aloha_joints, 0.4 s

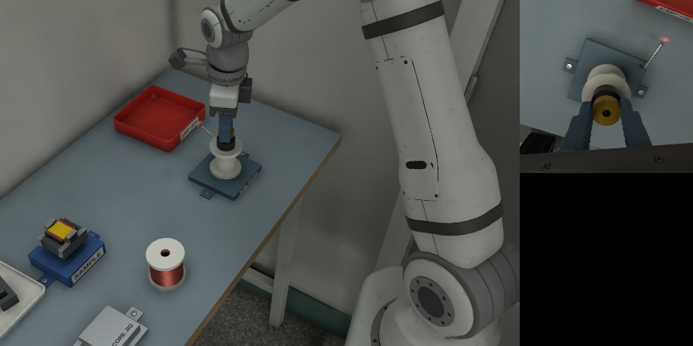R joints 35 30 105 0 45 -50, 489 -297 120, 0 0 -100, 26 -96 0, 29. Torso joints 484. Base. Camera 188 480 821, 20 -69 -70, -94 -33 5
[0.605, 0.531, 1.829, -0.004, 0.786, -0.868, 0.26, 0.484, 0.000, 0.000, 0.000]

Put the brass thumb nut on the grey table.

[0.607, 0.530, 1.828, -0.002, 0.787, -1.750, 0.00, 0.484, 0.000, 0.000, 0.000]
